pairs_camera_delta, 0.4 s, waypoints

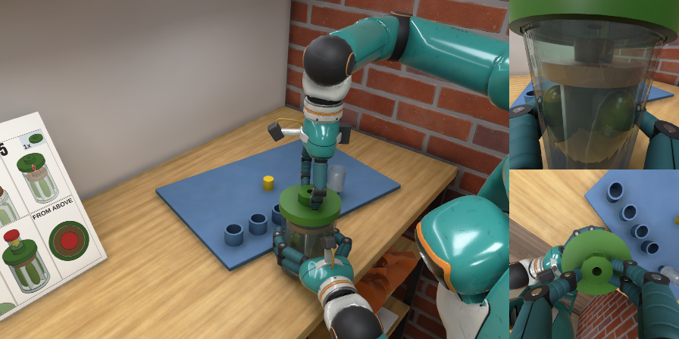R 102 42 770, -2 85 53, 1 -53 85, 32, tips 0 -22 145, 12 29 146, -12 25 145. L 97 121 846, -22 -48 85, 98 -12 18, 80, tips 0 47 144, 12 -50 147, -12 -50 146. Base. Camera 609, 2 -85 -53

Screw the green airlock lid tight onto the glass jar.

R: position x=-1 y=+0 z=+1 rotation rx=+0.2 ry=+11.9 rz=+7.4 grip=-15 thumb thumb_x=+0 thumb_y=+27 thumb_z=-13 index index_x=+0 index_y=-23 index_z=-7 middle middle_x=+0 middle_y=-18 middle_z=-6 | L: position x=+2 y=-2 z=-3 rotation rx=+0.1 ry=-0.7 rz=+0.7 grip=-15 thumb thumb_x=+0 thumb_y=-38 thumb_z=-8 index index_x=+0 index_y=+38 index_z=-6 middle middle_x=+0 middle_y=+37 middle_z=-5 | base forward=+0 left=+0 turn_left=+0.0
